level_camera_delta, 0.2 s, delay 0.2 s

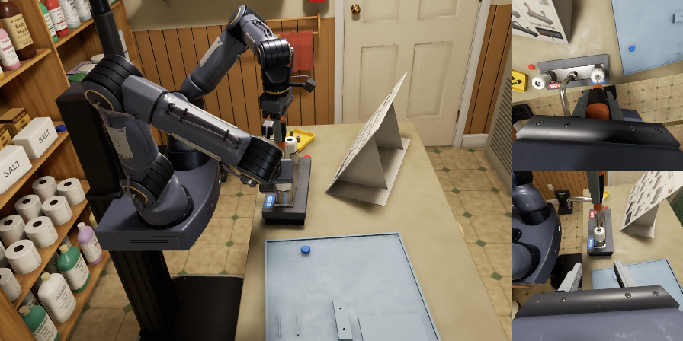R -20 587 812, 7 71 70, 100 0 -9, 58. L 9 574 1000, 0 100 0, -36 0 -93, 29. Base. Camera 867, -6 57 82, 100 10 0

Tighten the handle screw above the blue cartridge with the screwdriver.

R500500500 L500496501500447500471 B500500500
